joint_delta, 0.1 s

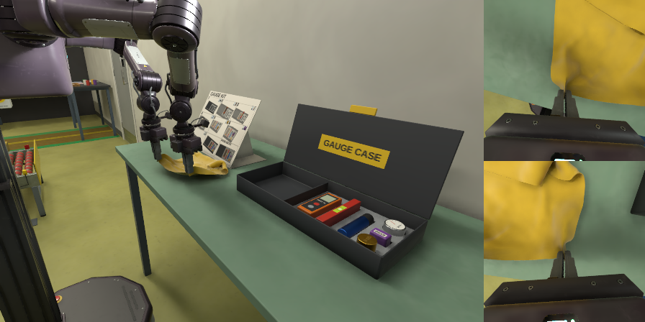R joints 88 40 -119 106 -59 -13 -41, 424 -168 878, 7 1 -100, 26 -96 1, 3. L joints 89 13 -120 103 -61 -12 14, 380 25 876, 6 0 -100, 27 -96 1, 3. Torso joints 819. Base. Camera 84 -957 1229, 54 76 -36, 81 -58 1

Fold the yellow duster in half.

R546521532559455493563503 L564529520547467508491502 T502 B500500500
